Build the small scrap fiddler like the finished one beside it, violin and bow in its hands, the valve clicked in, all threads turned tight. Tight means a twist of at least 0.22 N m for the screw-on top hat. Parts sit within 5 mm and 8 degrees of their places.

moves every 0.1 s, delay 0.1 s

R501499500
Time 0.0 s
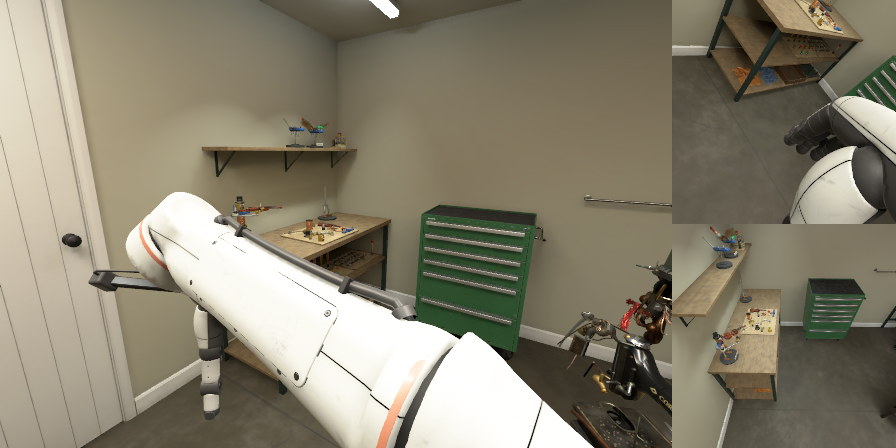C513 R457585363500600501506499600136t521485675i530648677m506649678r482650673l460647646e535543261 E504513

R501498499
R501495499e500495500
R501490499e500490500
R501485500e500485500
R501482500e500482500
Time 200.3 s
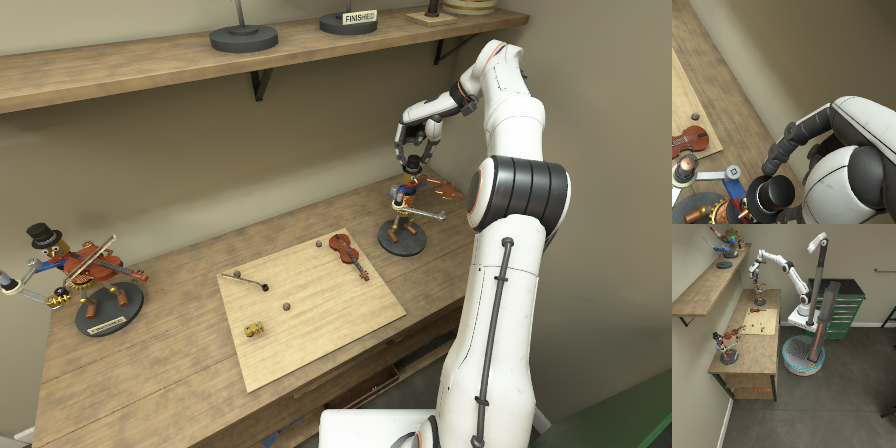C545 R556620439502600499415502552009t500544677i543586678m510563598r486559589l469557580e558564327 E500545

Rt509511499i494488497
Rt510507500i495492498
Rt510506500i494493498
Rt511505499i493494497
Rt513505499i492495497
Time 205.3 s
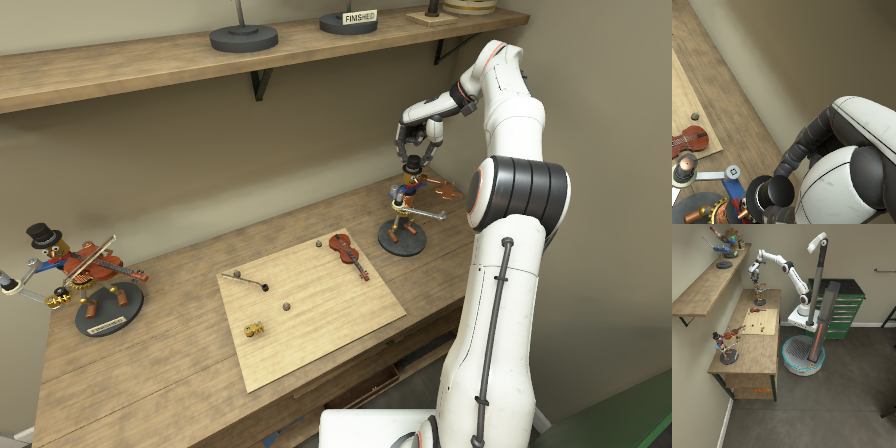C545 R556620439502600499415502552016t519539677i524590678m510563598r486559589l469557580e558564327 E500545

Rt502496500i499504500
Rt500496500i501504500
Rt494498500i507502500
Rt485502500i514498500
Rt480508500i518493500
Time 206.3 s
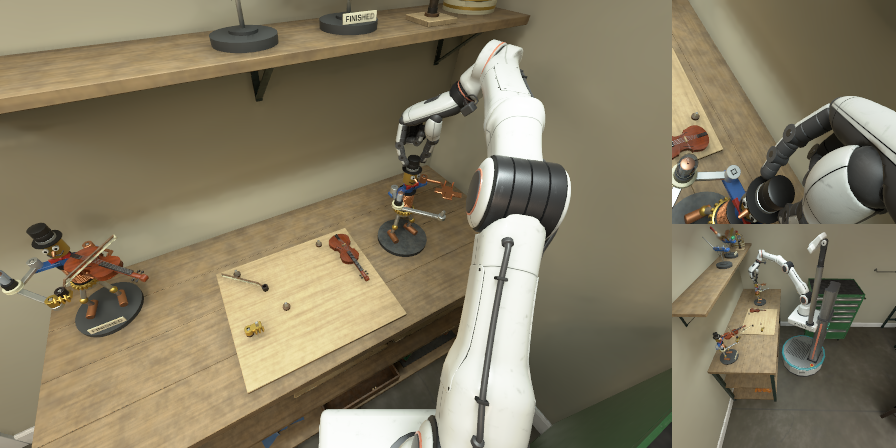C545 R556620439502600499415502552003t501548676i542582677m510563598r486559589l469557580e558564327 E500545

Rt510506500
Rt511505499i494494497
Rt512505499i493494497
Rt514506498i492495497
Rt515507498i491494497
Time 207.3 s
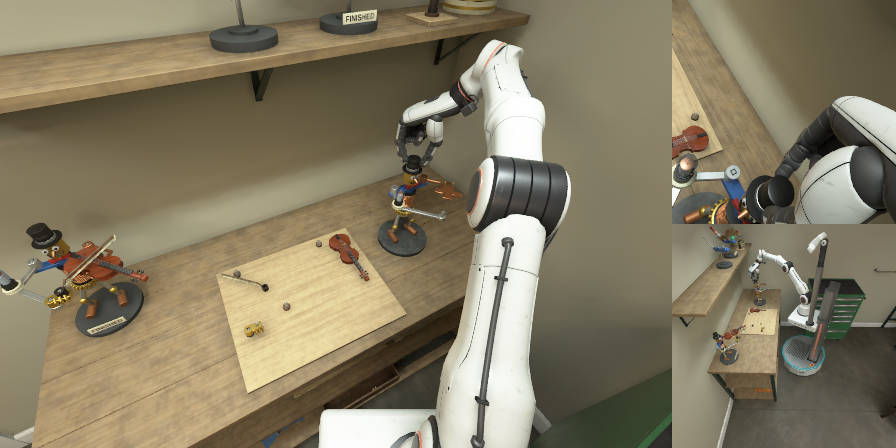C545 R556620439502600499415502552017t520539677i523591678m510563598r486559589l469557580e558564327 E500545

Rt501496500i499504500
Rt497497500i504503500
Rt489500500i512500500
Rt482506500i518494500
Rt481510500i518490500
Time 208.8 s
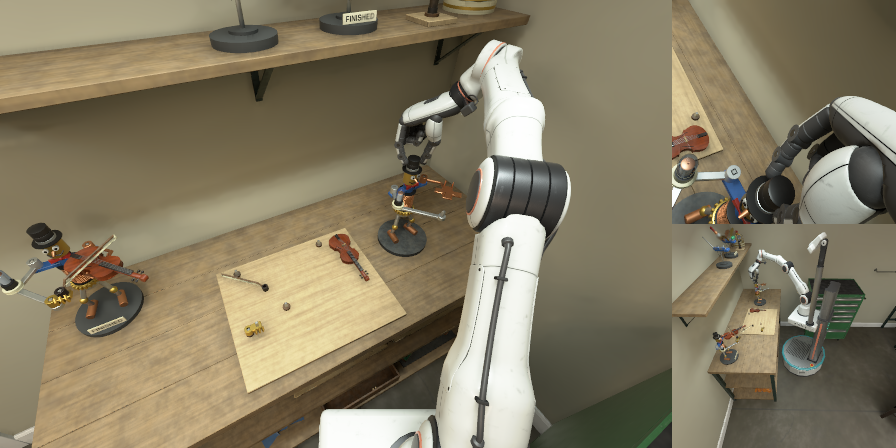C545 R556620438502600499415502552010t507543677i535586678m510563598r486559589l469557580e558564327 E500545

Rt514509497i492492497
Rt513511497i494491497
Ri496490497
Rt504499500i497502500
Rt503496500i499505500
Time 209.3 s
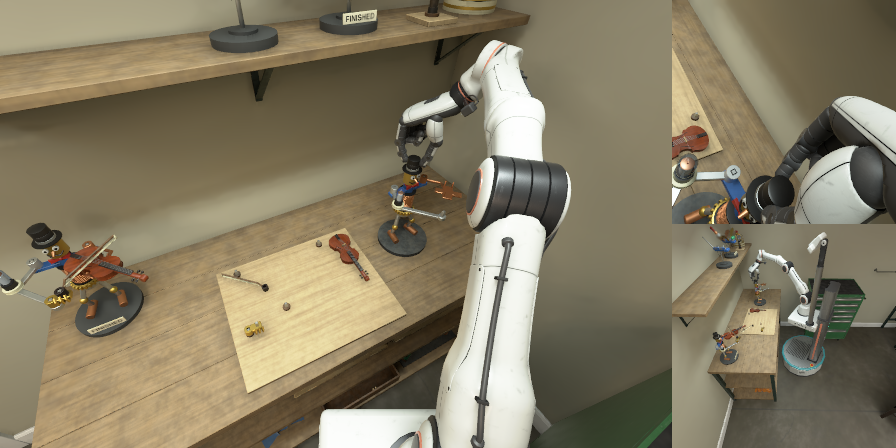C545 R556620439502600499415502552016t520539677i522590678m510563598r486559589l469557580e558564327 E500545

Rt500496500i502505500
Rt492498500i508502500
Rt483503500i515497500
Rt480509500i518491500
Rt485511500i513490500
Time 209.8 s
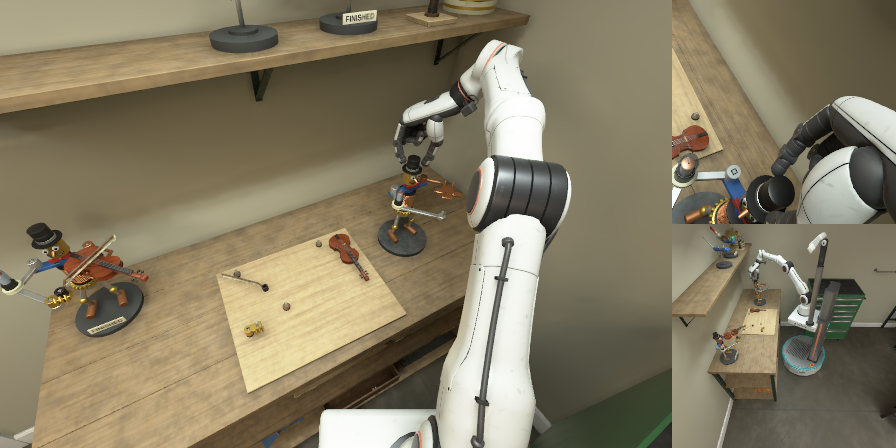C545 R556620438502600499415502552020t509537677i534593678m510563598r486559589l469557580e558564327 E500545

Rt496511499i505490499
Rt505511499i497489498
Rt509511499i493488497
Rt510507500i494492498
Rt510506500i494493498
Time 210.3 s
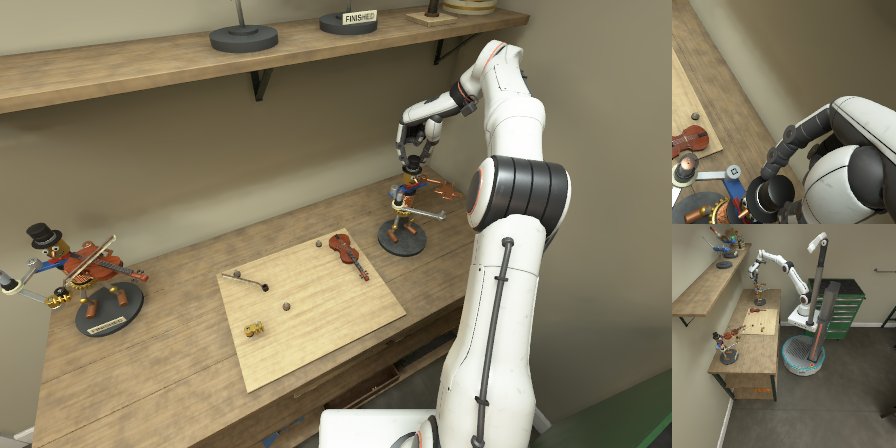C545 R556620438502600499415502552003t501548676i541582678m510563598r486559589l469557580e558564327 E500545

Rt512505499i494494497
Rt513505499i493494497
Rt514506498i491494497
Rt515507498i491494497
Rt515509497i491493496
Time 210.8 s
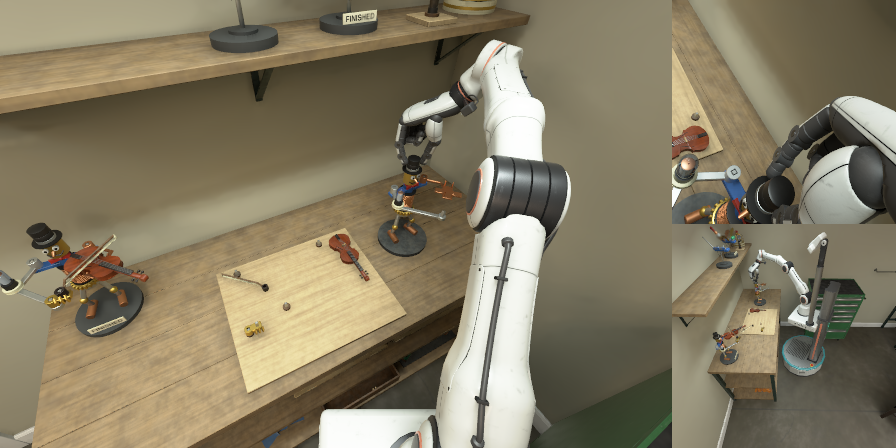C545 R556620438502600499415502552012t508542677i533587678m510563598r486559589l469557580e558564327 E500545

Rt514510497i492491497
Rt512511497
Rt505499500i496501500
Rt503496500i499504500
Rt501496500i500504500
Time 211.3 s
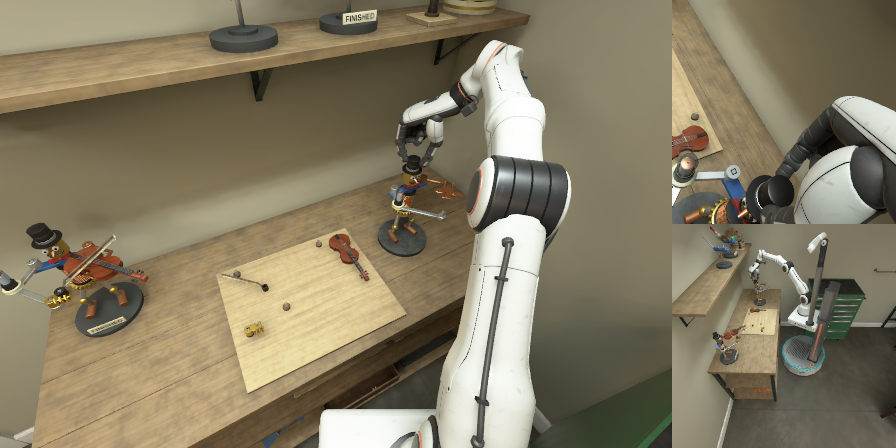C545 R556620439502600499415502552018t521538677i522592678m510563598r486559589l469557580e558564327 E500545

Rt495497500i505503500
Rt487501500i513499500
Rt480507500i518493500
Rt482510500i517490500
Rt491511499i508490499
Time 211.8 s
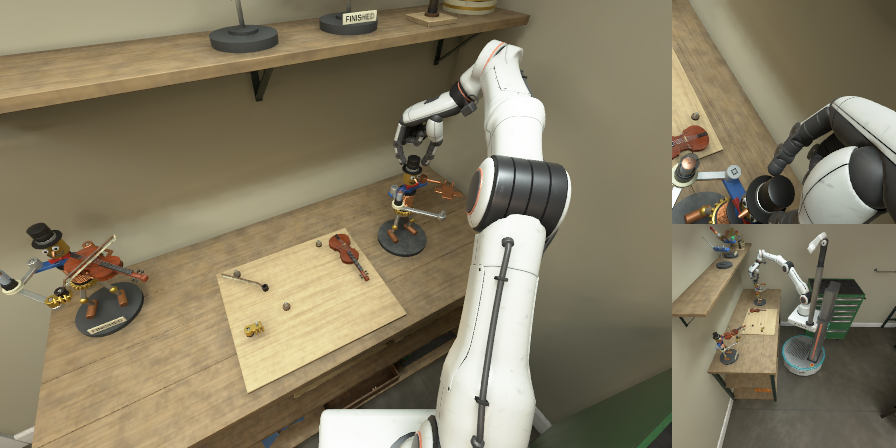C545 R556620438502600499415502552017t505539677i538591678m510563598r486559589l469557580e558564327 E500545

Rt502511499i499490498
Rt508512499i493489497
Rt510508500
Rt510506500i495493498
Rt511506500i495494498
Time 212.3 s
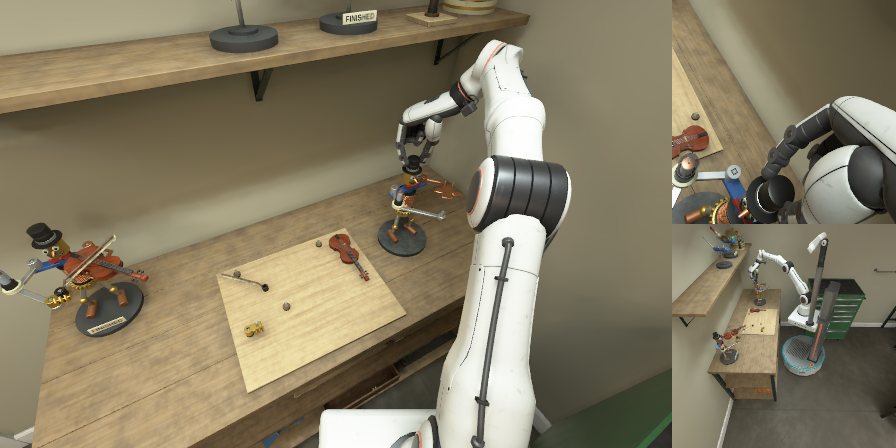C545 R556620438502600499415502552003t502548677i540582677m510563598r486559589l469557580e558564327 E500545

Rt512505499i493494497
Rt513505498i491495497
Rt515506498i491494497
Rt515508498i491493497
Rt515510497i492492497
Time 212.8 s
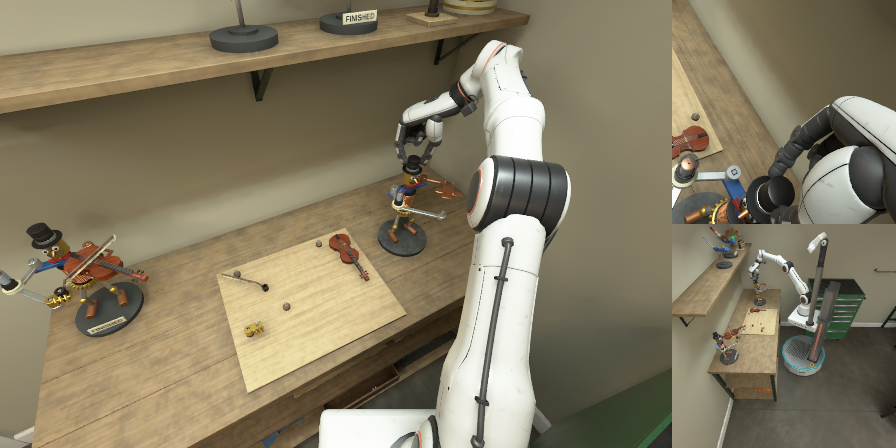C545 R556620439502600499415502552013t510541677i531588678m510563598r486559589l469557580e558564327 E500545

Rt513511497i493491497
Rt507500500i495501500
Rt504498500i498503500
Rt502496500i499504500
Rt498497499i502503499
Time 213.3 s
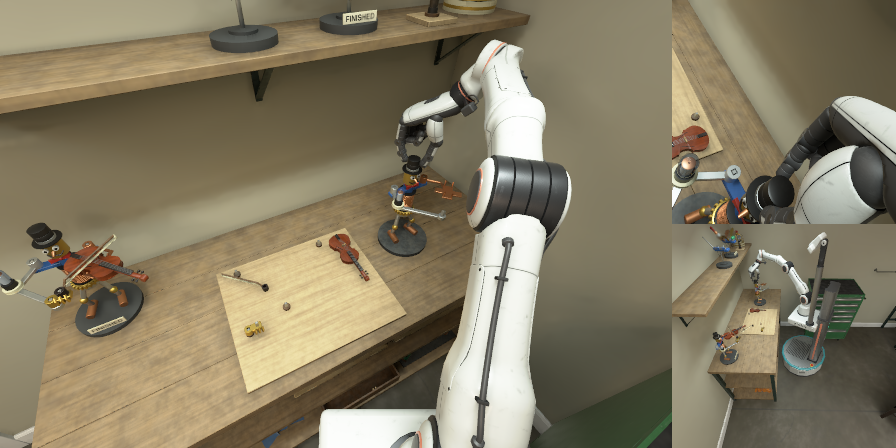C545 R556620438502600499415502552019t521537677i522593678m510563598r486559589l469557580e558564327 E500545

Rt490499500i510500500
Rt482505500i517496500
Rt481509500i519491500
Rt488511499i512490499
Rt498511499i503490499
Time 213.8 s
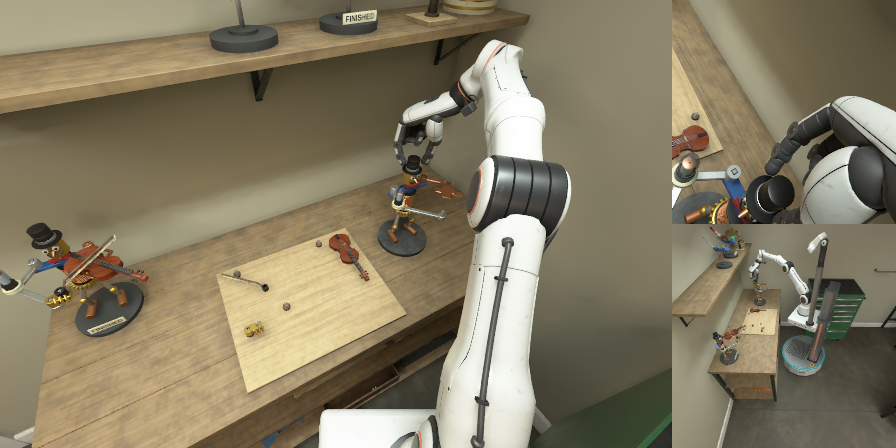C545 R556620438502600499415502552013t502541677i542589678m510563598r486559589l469557580e558564327 E500545

Rt506511499i495489498
Rt509511499i493489497
Rt509507500i494493498
Rt510506500
Rt512505499i494494497
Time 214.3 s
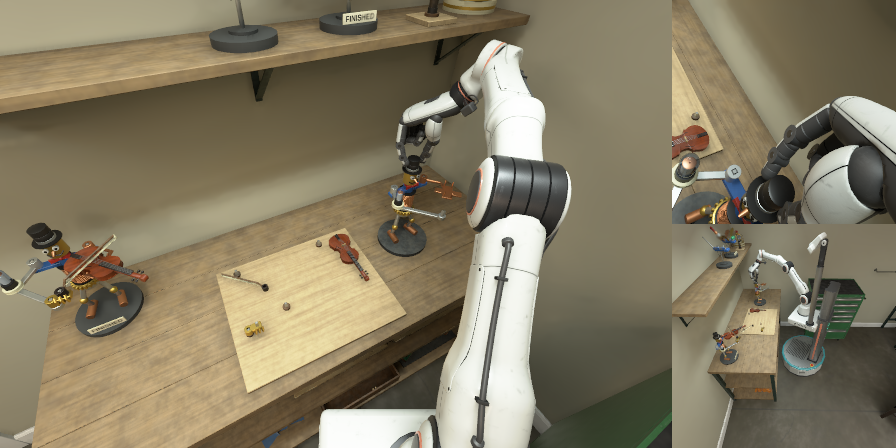C545 R556620438502600499415502552004t502547676i540582677m510563598r486559589l469557580e558564327 E500545

R500500499t513506499i492494497
Rt514506498i490495497
Rt514507498i490494497
Rt514508497i491492497
Rt513510497i493491497
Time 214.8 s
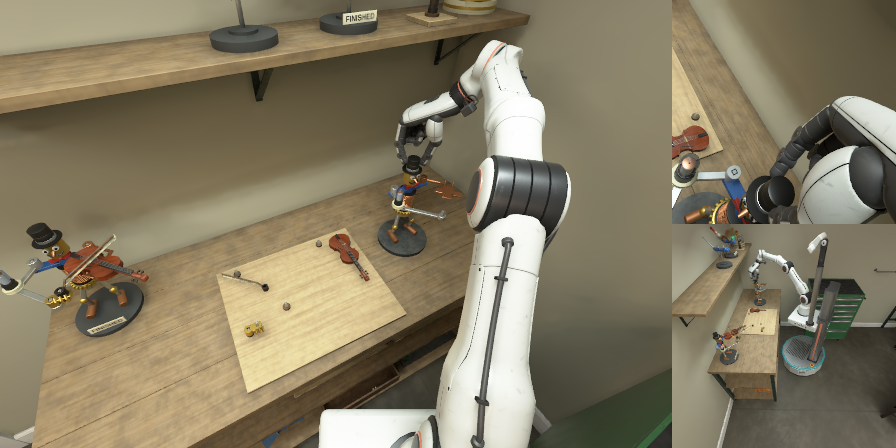C545 R556620438502600499415502552014t513540677i529589678m510563598r486559589l469557580e558564327 E500545

Rt511511497
Rt505499500i497502500
Rt503496500i499505500
Rt500496500i500505500
Rt493498500i506502500
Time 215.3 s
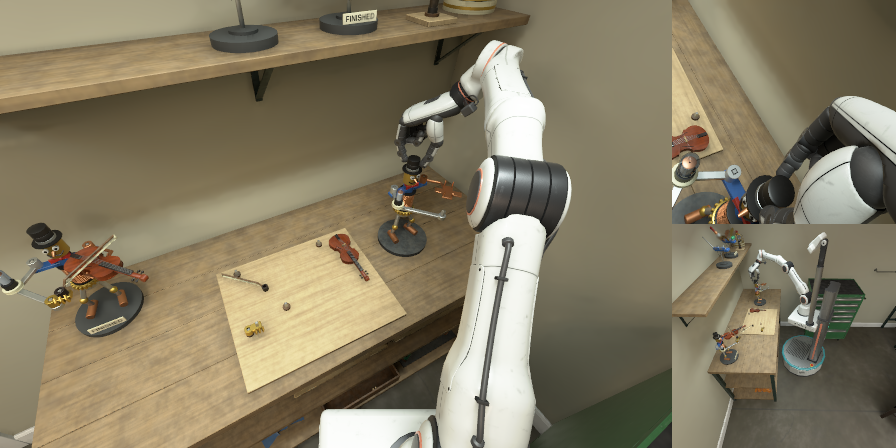C545 R556620438502600499415502552020t522537677i522594678m510563598r486559589l469557580e558564327 E500545

Rt485502500i514497500
Rt481508500i519492500
Rt484510500i516490500
Rt493511499i506491499
Rt503511499i498490498
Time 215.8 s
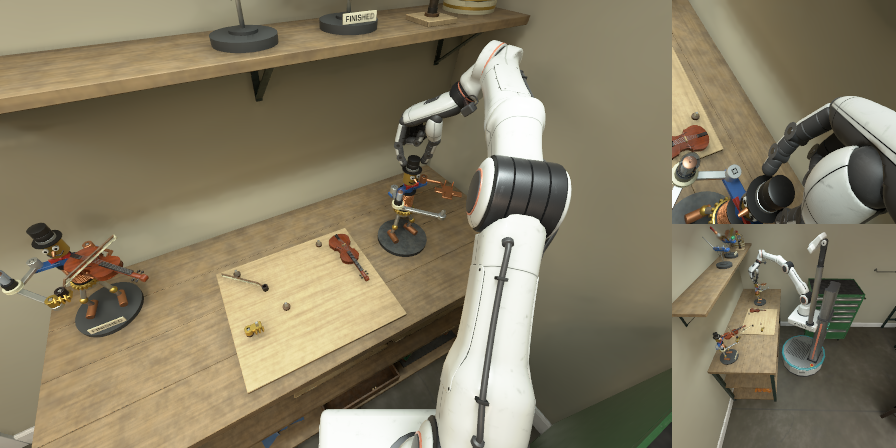C545 R556620438502600499415502552010t500543677i543586678m510563598r486559589l469557580e558564327 E500545

Rt508512499i493488497
Rt510507500i494492498
Rt510506500
Rt511505499i494494497
Rt513505499i493494497
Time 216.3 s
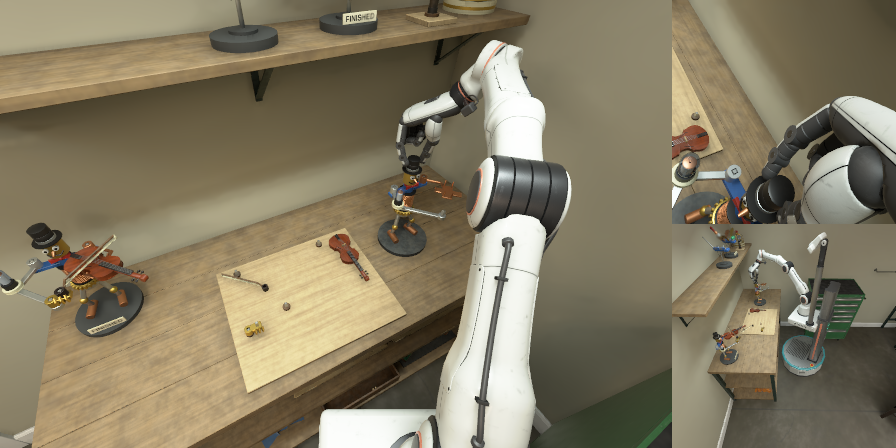C545 R556620438502600499415502552004t503547677i540583678m510563598r486559589l469557580e558564327 E500545

Rt514505499i491495497
Rt515506498i491494497
Rt516508498i491493497
Rt515509497i492491497
Rt513511497i493490497
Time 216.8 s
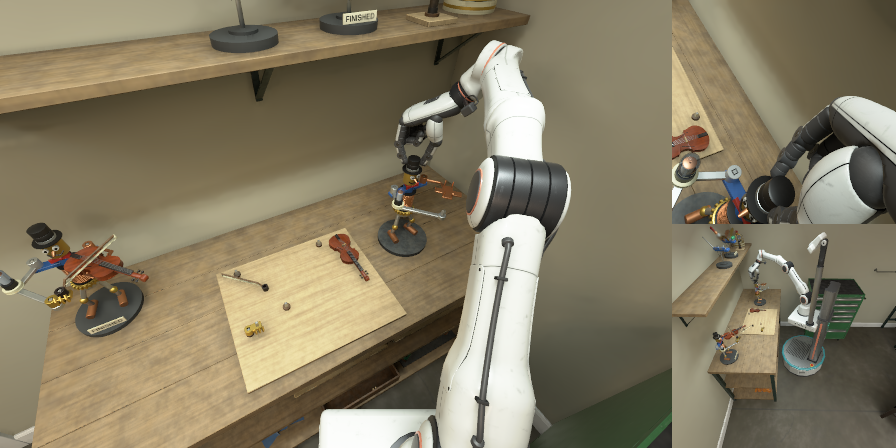C545 R556620438502600499415502552015t513540677i528589678m510563598r486559589l469557580e558564327 E500545

Rt507499500i495501500
Rt504497500i498503500
Rt503496500i500505500
Rt497497500i504503500
Rt488500500i511500500
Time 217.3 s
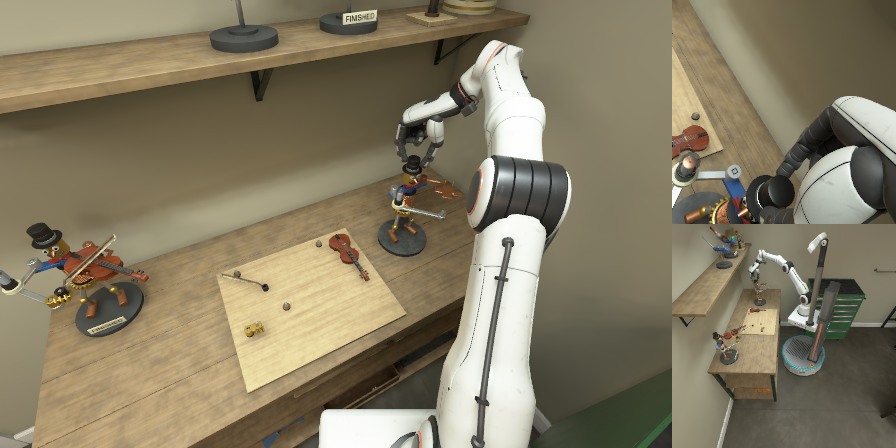C545 R556620438502600499415502552021t522536677i522594678m510563598r486559589l469557580e558564327 E500545

Rt481506500i517494500
Rt481510500i517490500
Rt489510499i510490499
Rt500511499i501490498
Rt508511499i495489497
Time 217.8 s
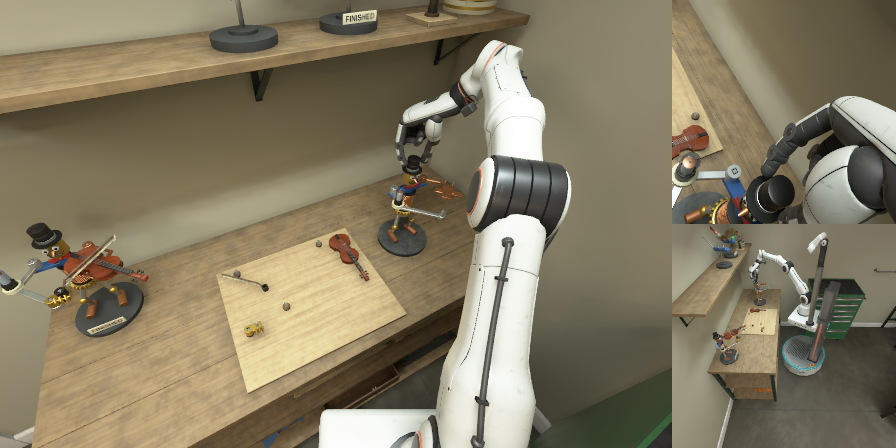C545 R556620438502600499415502552007t499545676i543584678m510563598r486559589l469557580e558564327 E500545

Rt509511499i493489497
Rt510506500i495493498
Rt510505500i494494498
Rt512505499i493494497
Rt514504499i492495497
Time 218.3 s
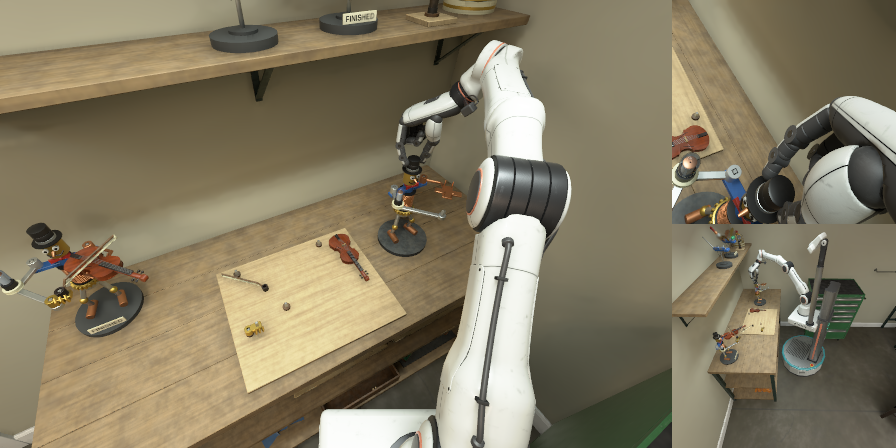C545 R556620438502600499415502552004t502547676i539583678m510563598r486559589l469557580e558564327 E500545

Rt516505499i491495497
Rt517506498i491494497
Rt517508498i491493497
Rt516509498i493491497
Rt514511498i495490497
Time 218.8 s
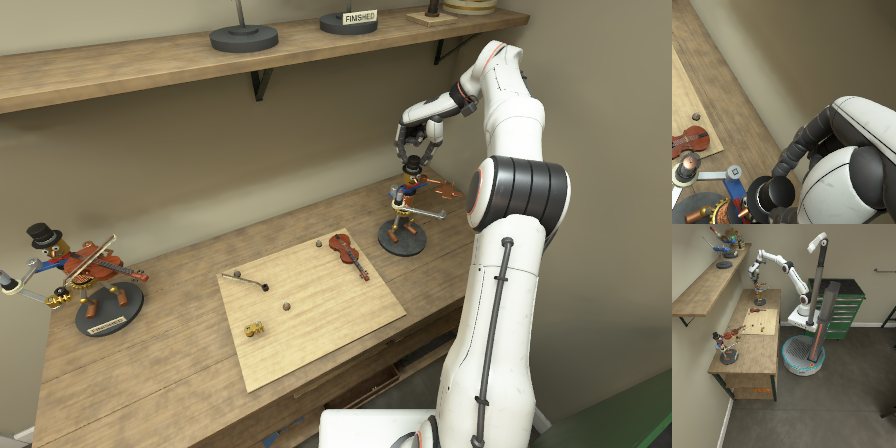C545 R556621438502600499414502552015t512540676i526590678m510563598r486559589l469557580e558564327 E500545

Rt509508498i498492498
Rt507500499i499500499
Rt506495500i499505500
hold
hold
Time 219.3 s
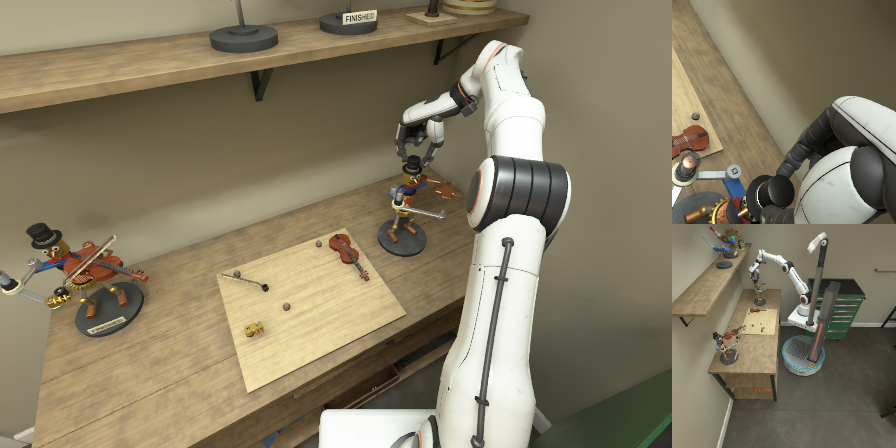C545 R556620438502600499415502552020t521537676i522594678m510563598r486559589l469557580e558564327 E500545

Rt501498500i500501500
hold
Rt499500500
Rt500501500i500501500m500500503r500499502l500500501
Ri500502500m499498506r499500503l500500502
Rt500501500l500500502
Rt500504500i500496500m499500504r500499504l501498504
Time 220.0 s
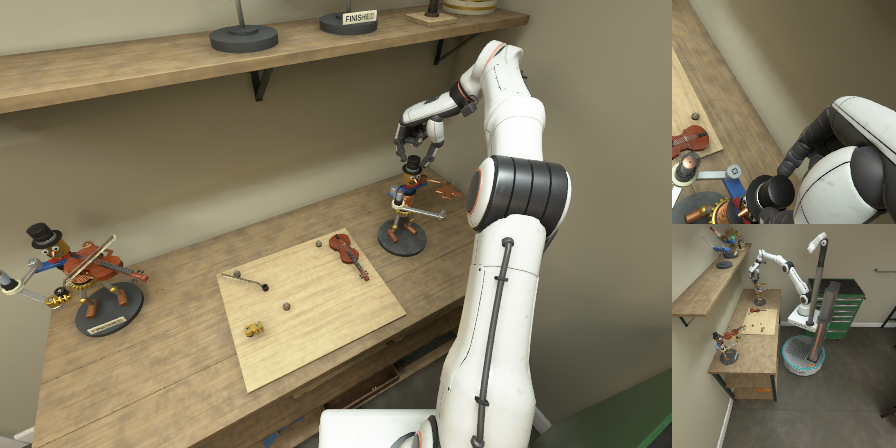C545 R556620438502600499415502552022t522535676i522597678m509562602r486558591l469557581e558564327 E500545

Ri500496500
Rr500499502l501499502
Rt499498500i499496500m500500501
hold
Rt500498500i500496500
Rt501510498i501491497m500500499r500500498l500500499
Rt502524494i503479493m500500496r500500496l501500496
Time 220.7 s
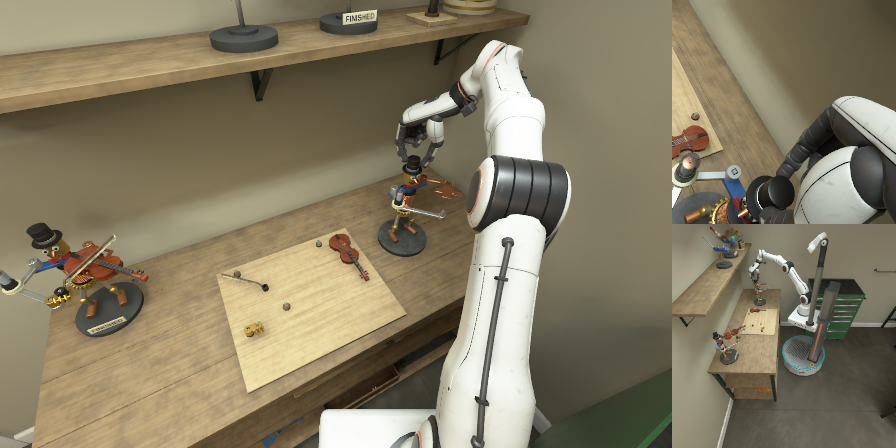C545 R556620438502600499415502552019t521536676i522592678m509562605r486557594l470555585e558564327 E500545

Rt503534489i505468487m500500495r500500496
Rm500500495r500500496l501501496
R500499499m500500495r500500496l501501496
Rt503532490m500500496r500501496
R500499499500504500500m500500496r500501496l500501497
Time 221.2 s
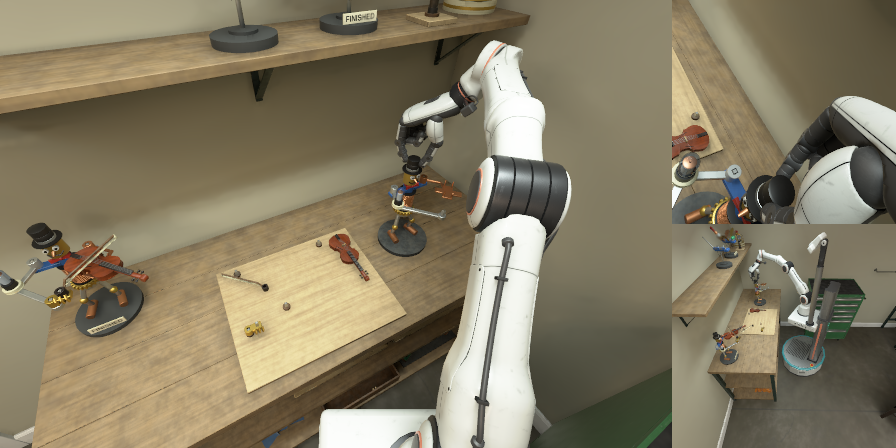C545 R556621438502600499415502552014t521540676i522590677m509562598r486557588l470556579e558564327 E500545

R500500499500511500500m500500496r500501496l500501497
R500500499500516500500
R500501499501518500500m500500496r500501496l500501497
R501501500501519500500t508532490m500500496l500501497
R501501500501519500500
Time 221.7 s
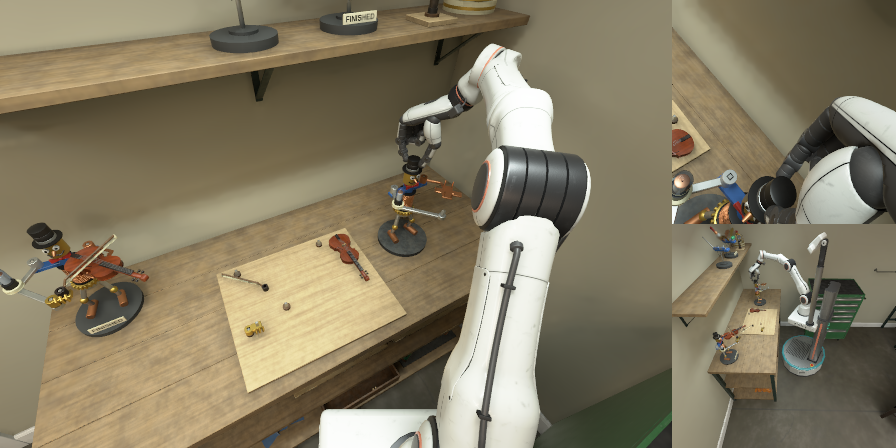C545 R556621438501600498430502571014t516540675i522590677m509562592r486558582l469558574e555557321 E500545

R501501500501516500500t511533490i505470489m500502498r499502498l500501499
R501501500501512499500
R501501500501508499500
R500499499500499500500t512533489r500502499
hold
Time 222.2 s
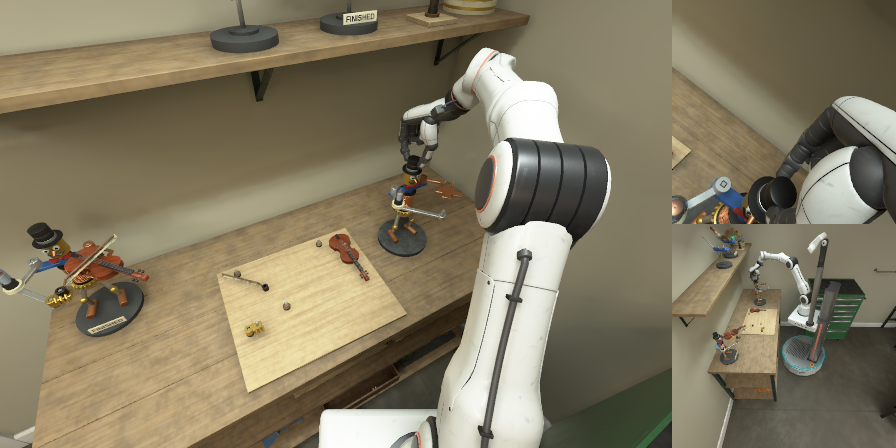C545 R556620439501600498446502584015t515540676i522590677m509564589r486560580l469559572e553551315 E500545

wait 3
Rt510527492i504476492
Rt504510498i501491498
Rt500499500i500501500
Rt500499500
Rt501498500i500502500
Rt501498500i500502500
Rt501495500i500505500m500499502r500499501l500499501
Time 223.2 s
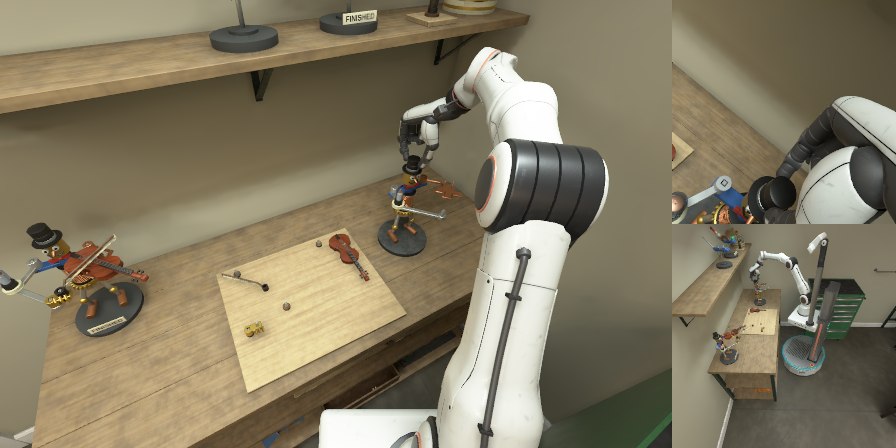C545 R556621439500600498444502583019t516538676i522592677m509564589r486561579l469559572e553552315 E500545

Rt503492500i500509500m500497505r500498506l501497504
Rt503494501m500499508r500498505l500498504
Rt503497501m500500509r500498509l501498508
R500498499500501500500m500500509r500500506l501500505
R497492498500506501500m499499507r500500505l501500503
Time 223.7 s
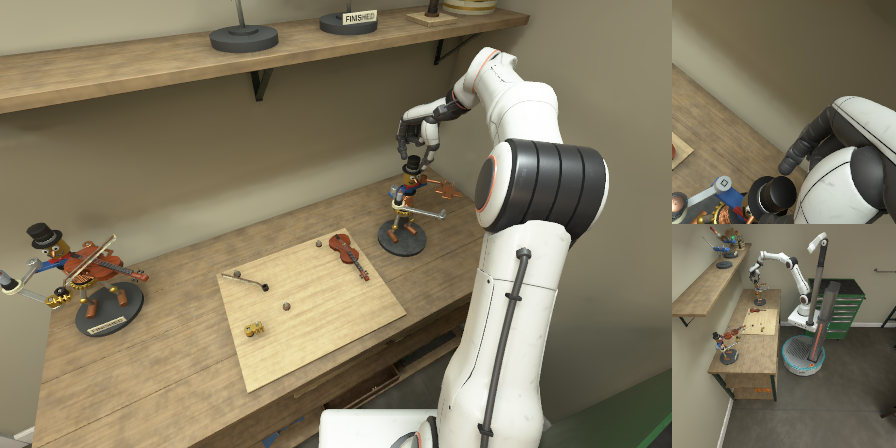C545 R556621439500600498444502583031t520530677i522602677m509562598r486559586l469557577e553551315 E500545

R492486497500512501500t501501500m499500503r500500503l501500502
R479491492500519501500m500500502l500500502
R467503486500524501500r500499502l500500502
R461512483500524501500m500500502r500499502l500500502
R461517483501523501500
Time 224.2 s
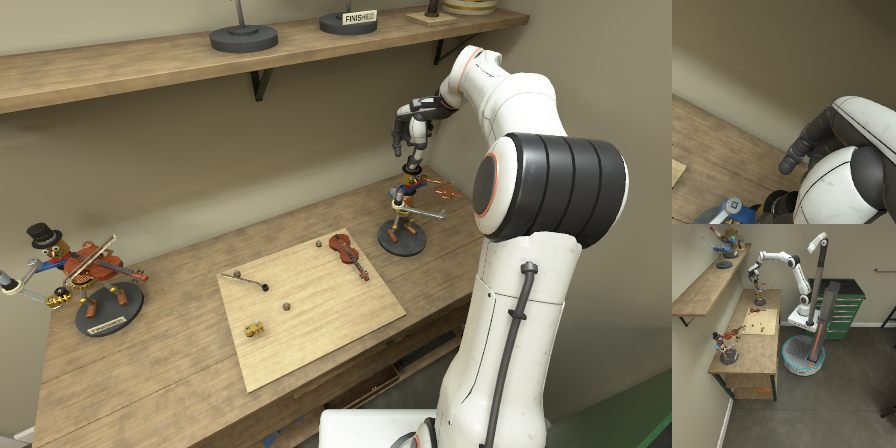C545 R547618436497600497468502595030t521530677i522602678m509561604r486558592l469556583e547544306 E500545

R463520484501521501500l501499501
R466519484500518501500l501499501
R469519485500516501500
R471520486500516501500
R474520486500517501500
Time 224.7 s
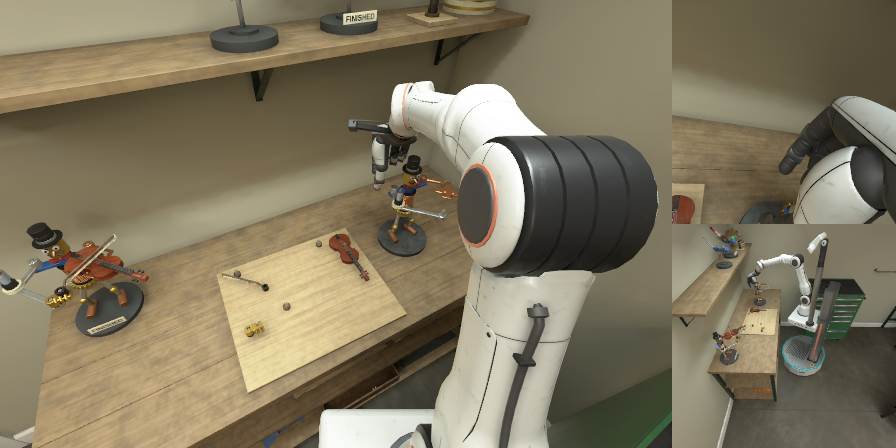C545 R528629428493600500506500600030t521531677i522602678m509561605r486557594l470555585e538538295 E500545

R476522486500517501500
R478524486501518501500
R482526486501518501500
R485529486501519501500
R490535486501521501500
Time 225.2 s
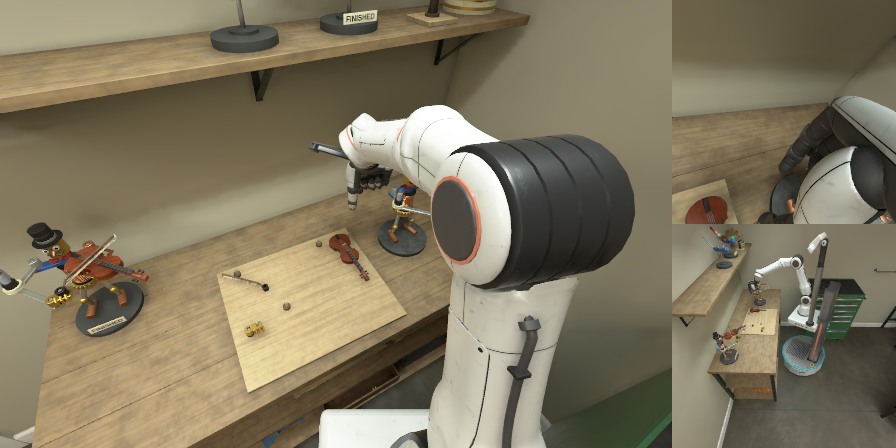C545 R515642421491600504538500593030t521531677i522602678m509562605r486557594l470555585e532538293 E500545

R497544485501524501500
R502550485501526501500
R503555484502528501500
R502553485502527501500
R500541488501521500500
